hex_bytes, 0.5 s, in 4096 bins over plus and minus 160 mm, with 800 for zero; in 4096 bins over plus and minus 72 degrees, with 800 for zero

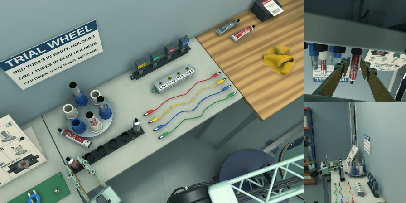R -292 1143 182, -66 -10 74, -75 0 -67, 44. Base. Camera 2099, 3 92 39, 100 -4 0

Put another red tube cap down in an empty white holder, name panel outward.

7FF7FE8017FB7FD801D65800800800
